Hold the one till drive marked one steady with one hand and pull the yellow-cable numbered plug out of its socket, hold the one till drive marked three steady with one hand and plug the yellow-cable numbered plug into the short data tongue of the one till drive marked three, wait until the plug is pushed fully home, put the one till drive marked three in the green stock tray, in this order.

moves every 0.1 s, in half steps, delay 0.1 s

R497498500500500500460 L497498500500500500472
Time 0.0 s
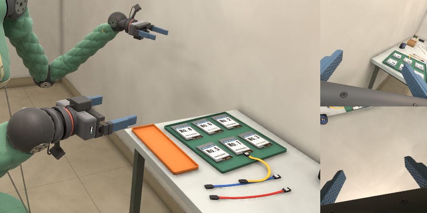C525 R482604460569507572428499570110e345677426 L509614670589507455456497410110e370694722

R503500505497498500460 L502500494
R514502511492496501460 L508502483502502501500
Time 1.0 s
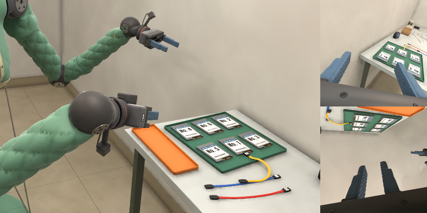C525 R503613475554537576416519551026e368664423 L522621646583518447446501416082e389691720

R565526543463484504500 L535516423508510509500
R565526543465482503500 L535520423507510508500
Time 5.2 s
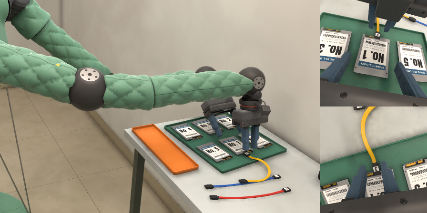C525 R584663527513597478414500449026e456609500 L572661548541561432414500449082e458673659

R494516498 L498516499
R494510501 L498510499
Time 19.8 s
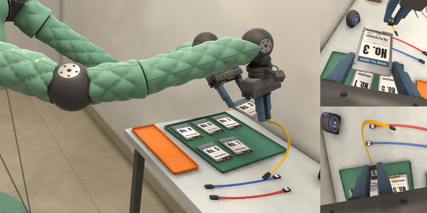C525 R584626507527595487421515441013e450597475 L571625533553561441420513441069e471658647

R497496500 L483490479501500498500
L489494489
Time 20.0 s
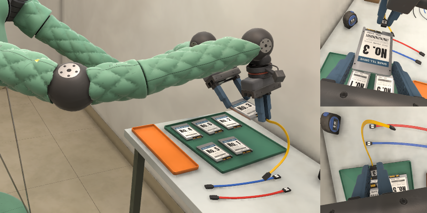C525 R584626507527595487421515441013e450597475 L569624530553561442420513441069e471657645

L494494495
hold
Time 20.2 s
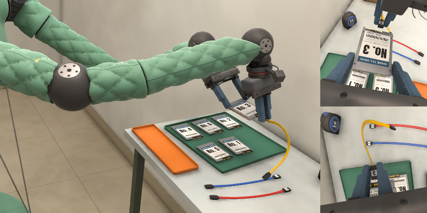C525 R584626507527595487421515441013e450597475 L568624530554561442420514441069e472657644

hold
hold
R496498502500500503500
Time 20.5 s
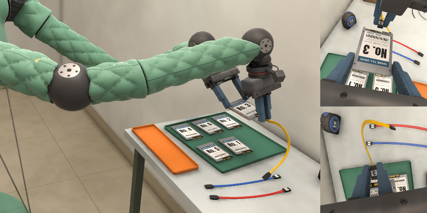C525 R584626507527595487421515441013e450597475 L568624529553561442420514441069e472657644

R496500502
R495500503
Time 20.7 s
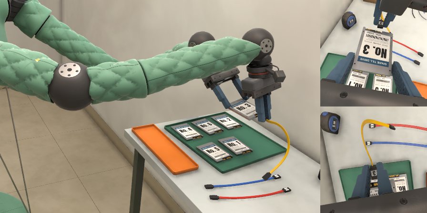C525 R584626507526596487420514441013e450596475 L568624529553561442420514441069e472657644

R495498503
R493496505
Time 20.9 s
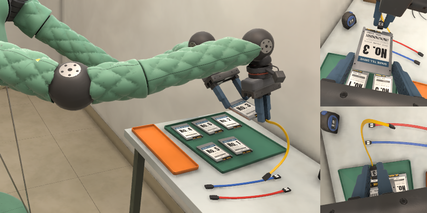C525 R583626507526596487420513441013e450596475 L568624529553561442420514441069e472657644

R492496507
R492498507
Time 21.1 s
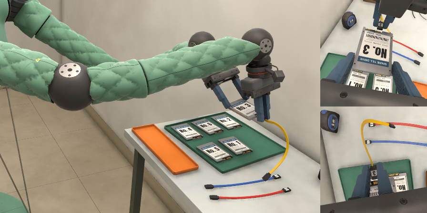C525 R583626508526596487420514441013e450597475 L568624529553561442420514441069e472657644

R492496507
R489496507502498501500
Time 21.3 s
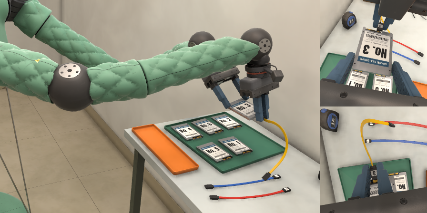C525 R583626509526596487420514441013e450597475 L568624530553561442420514441069e472657644

R488496509503498502500
R487496513
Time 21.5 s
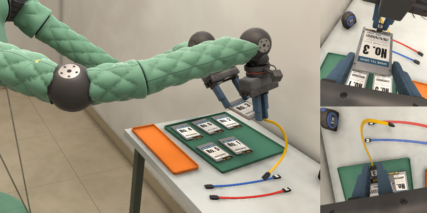C525 R582626509526596488421514441013e450597475 L568624530553562442420514442069e472657644

R486496517503500502500 L501498496
R485496519505498504500
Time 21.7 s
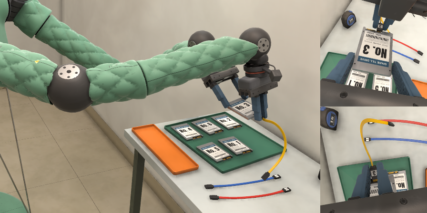C525 R582626510526596488420514441013e450597474 L567624530553562442420514442069e472657645

R484496520
hold
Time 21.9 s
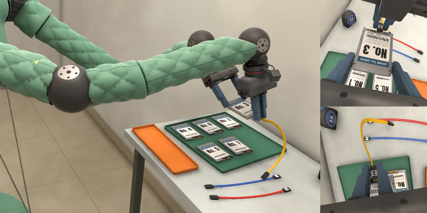C525 R581626510525596488420514441013e450598474 L567624531553562442420514442069e472657645

hold
hold
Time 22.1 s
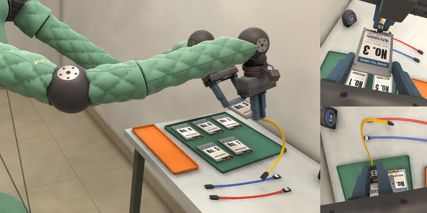C525 R581626510525596488420514441013e450598474 L567624531553563443420514442069e472657645

hold
R494494511502498501500
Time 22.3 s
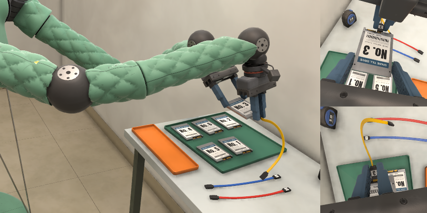C525 R581626510525596488420514441013e450598474 L567624531553563442420514442069e472657645

R499494504499498502500
R501494498500498500500
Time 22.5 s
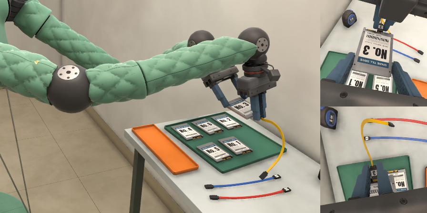C525 R581626510525596487420513441013e450598474 L567624531553562443420514441069e472657645

R501496496500498500500
R501496496 L501498493498502499500
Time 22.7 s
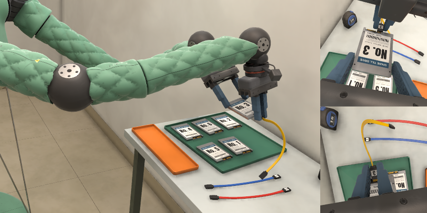C525 R582626510525596487420513441013e450597475 L568624530554562442420514441069e472657645

hold
hold
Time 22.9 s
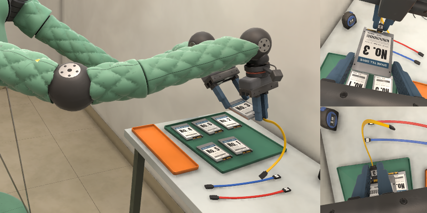C525 R582626509525596487421513440013e450597475 L568624530554561442420514441069e472657644

hold
R496496499501504498500
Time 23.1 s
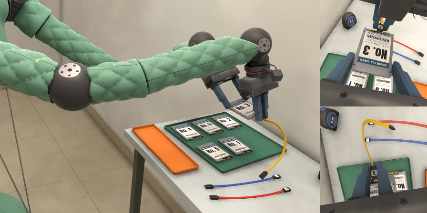C525 R582626509525596487421513440013e450597475 L568624530554561442420514441069e472657644

R496496499500508497500
R494496501
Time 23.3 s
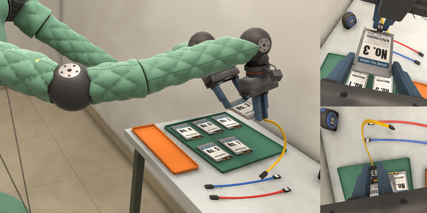C525 R582626509526596487420513442013e450597475 L568624530554561442420514441069e472657644

R495496503501502498500
R493496505503500500500
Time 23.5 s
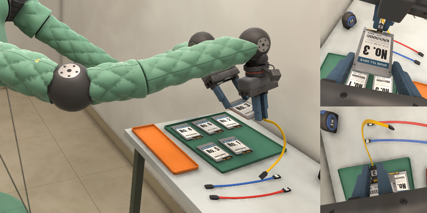C525 R582626509526595486419514443013e450597475 L568624530553561442420514441069e472657644

R493496505
R491496508502500501500
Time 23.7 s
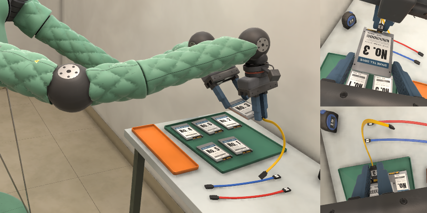C525 R582626509526596486419514444013e450597474 L568624530553561442420514441069e472657644

R491496511503500502500
R489496514
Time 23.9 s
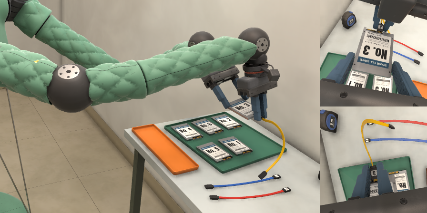C525 R581626510526596486418514444013e450597474 L568624530553562442420514442069e472657645

R486496517505498504500
R485496519
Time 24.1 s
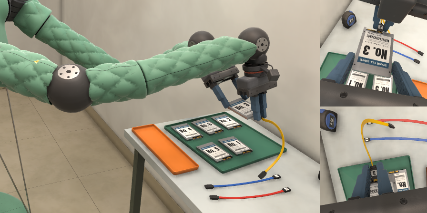C525 R581626510526596486418514444013e450597474 L568624530553562442420514442069e472657645

R486496522505498504500
hold
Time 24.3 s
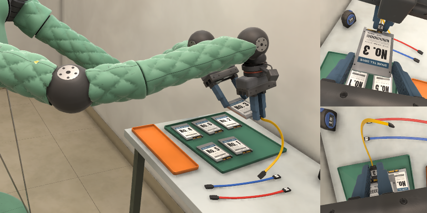C525 R581626510526596487418514444013e449598474 L567624531552562442420514442069e472657645

hold
hold
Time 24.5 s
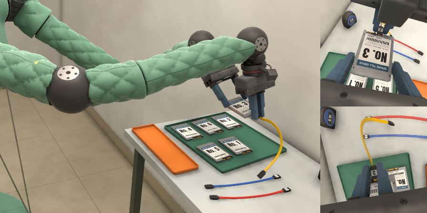C525 R580626512525596488418514444013e449598474 L568624530553562442420514442070e472657645

hold
R498494503500498500500
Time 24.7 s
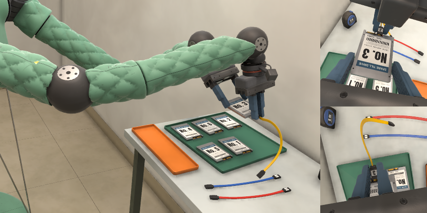C525 R580626512525596488418514444013e450598474 L568624530553562442420514441069e472657645

R501494496498500499500
R505494491498500499500
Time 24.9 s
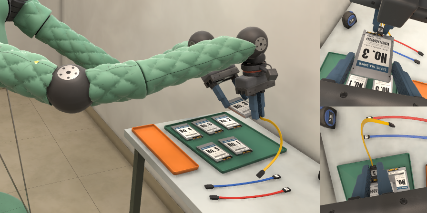C525 R580626511525596487419514443013e450598474 L568624530554561442420514441069e472657645

R506496489498500499500
hold
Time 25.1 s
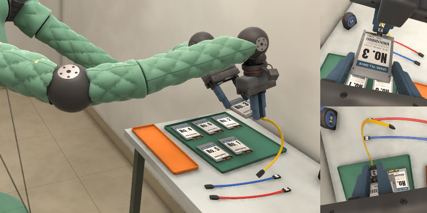C525 R581626511525596487419514443013e450597474 L569624529554561442421514441069e471657644

hold
hold
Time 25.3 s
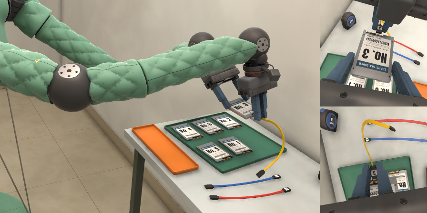C525 R582626510526596486419514443013e450597474 L568624529553561441420514442069e471657644

R497496498
R495496496e507510523
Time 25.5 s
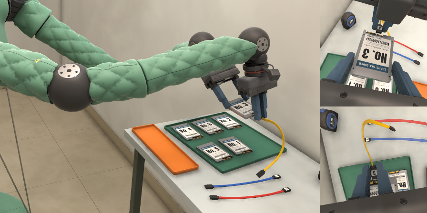C525 R582626510526596486419514443013e450597474 L568624529553561441420514442069e472657644

R492498497500502497500
R491500498
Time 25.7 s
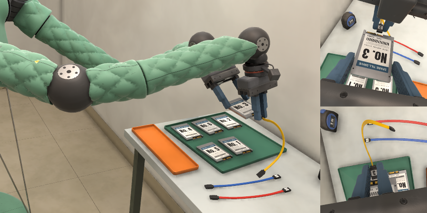C525 R581626510526596486419514443013e450597474 L568624529553561441420514442069e472657644

hold
hold
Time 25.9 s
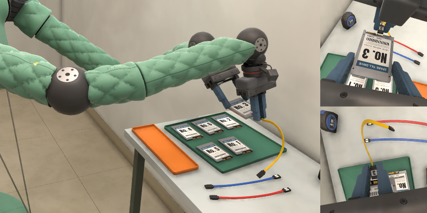C525 R581626509527595486419515444013e449599473 L568624529553561441420514442069e472657644

R496498502
L497496500
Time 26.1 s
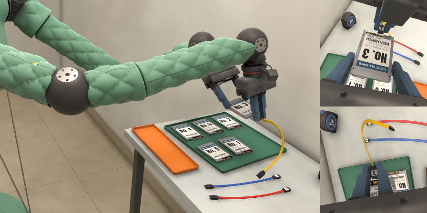C525 R581626509527595486419515444013e449599473 L568624529553561442420514442069e472657644

R496498502
hold
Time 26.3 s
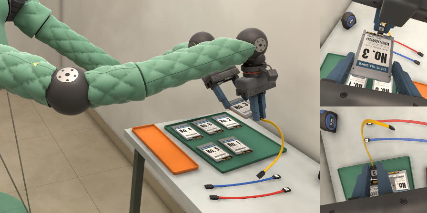C525 R581627510527595486418515444013e449599473 L568624529553561442420514442069e472657644

hold
hold
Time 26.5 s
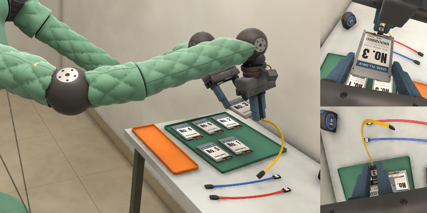C525 R581627510527595486418515444013e449599473 L568624529553561441420514442069e472657644

R497494500
R496494502499502502500
hold
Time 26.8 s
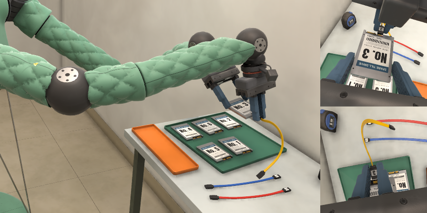C525 R581627510527595486418515444013e449599473 L568624529553561442420514442069e472657644

R495496503
R495496503502500501500
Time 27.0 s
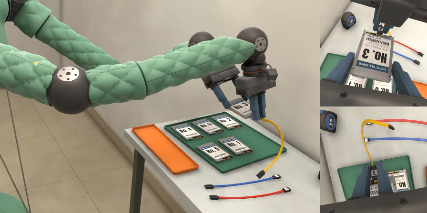C525 R581626510526595485418514445013e450598474 L568624529553561441420514442069e472657644

R495498503
R493498505
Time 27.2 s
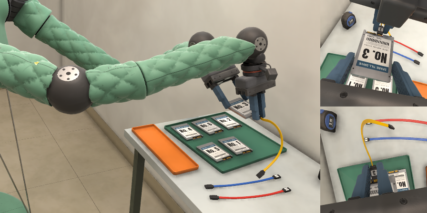C525 R580626510526595485418514445013e450598474 L568624530553561441420514442069e472657644

R492496507502498501500
hold
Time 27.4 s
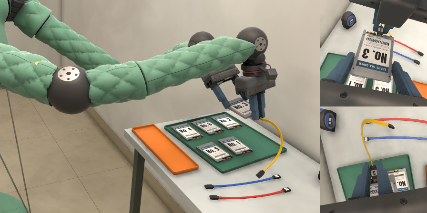C525 R580626511526596485418513445013e450598474 L568624530553562442420514442069e472657645

hold
hold
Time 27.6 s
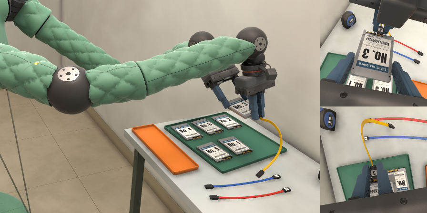C525 R580626511525596486418513444013e450598474 L568624530553562442420514442069e472657645

hold
hold
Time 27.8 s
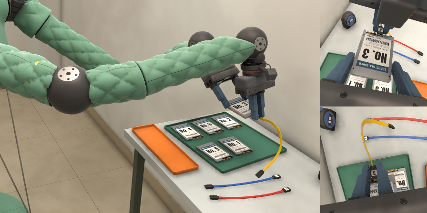C525 R580626511525596486418513444013e450598474 L568624530553562442420514442069e472657645

R493498505503500500500
R492498507504500501500
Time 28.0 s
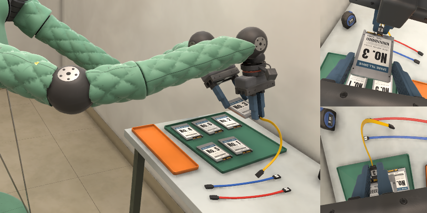C525 R580626511525596486418513444013e450598474 L568624530553562442420514442069e472657645

R491498508
R491496511
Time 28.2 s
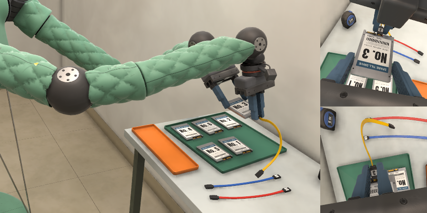C525 R580627511525596487418514445013e449599474 L568624530553562442420514442069e472657645

hold
hold
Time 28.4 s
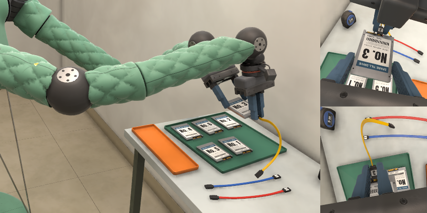C525 R580627511525596487418514445013e449599474 L568624530553562442420514442069e472657645

hold
R490496510503498502500
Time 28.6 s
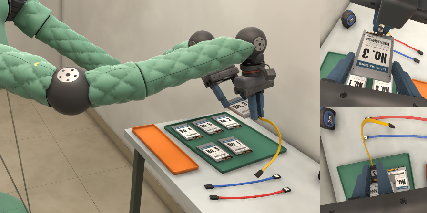C525 R580627511525596487418514445013e449599474 L568624530553562442420514442069e472657645

hold
R490496513
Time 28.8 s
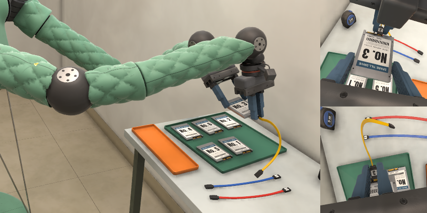C525 R580627511525596487418514445013e449599474 L568624530552562442420514442069e472657645

R489496514
R490496513503498502500
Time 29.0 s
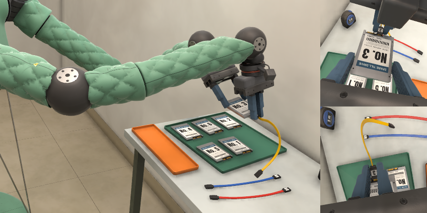C525 R579627512525596487418514445013e449599473 L567624530552562442419514442069e472657645

hold
R491496511
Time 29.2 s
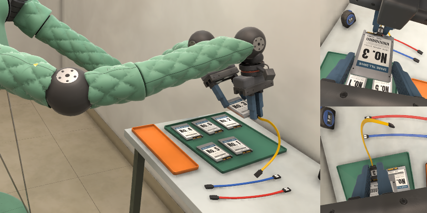C525 R579627512525596487418514445013e449599473 L567624530552562442419514442069e472657645

hold
hold
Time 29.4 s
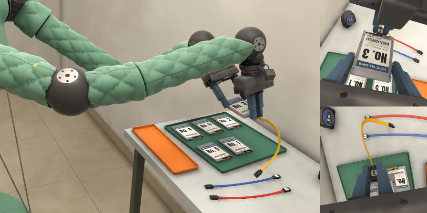C525 R579627512525596487418514445013e449599473 L567624530552562442419514442069e472657645

R490496513
R489496514
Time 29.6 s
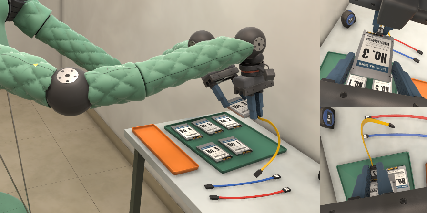C525 R579627512525596487418514445013e449599473 L567624530552562442419514442069e472657645

R488496516
R489496517
